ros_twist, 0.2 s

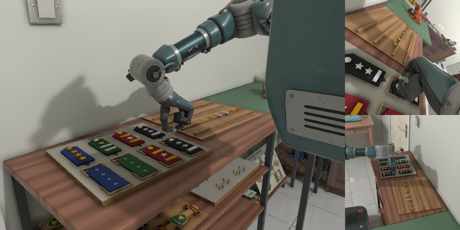R 490 -99 892, 0 0 -100, -3 -100 0, 3, tips 18 33 107, 18 58 108, 7 45 62, -10 42 56, -22 42 50. Base. Camera -37 399 1175, 70 -65 -30, -68 -73 -1

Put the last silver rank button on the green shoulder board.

twist: {linear: {x: -0.010, y: 0.223, z: -0.001}, angular: {x: -0.01, y: 0.00, z: -0.07}}
gripper: {position: 0.000}
thumb: {thumb_x: 0.000, thumb_y: 0.000, thumb_z: 0.000}
index: {index_x: 0.000, index_y: 0.000, index_z: 0.000}
middle: {middle_x: 0.000, middle_y: 0.000, middle_z: 0.000}
ring: {ring_x: 0.000, ring_y: 0.000, ring_z: 0.000}
little: {little_x: 0.000, little_y: 0.000, little_z: 0.000}
cmd_vel: {linear: {x: 0.000, y: 0.000}, angular: {z: 0.00}}
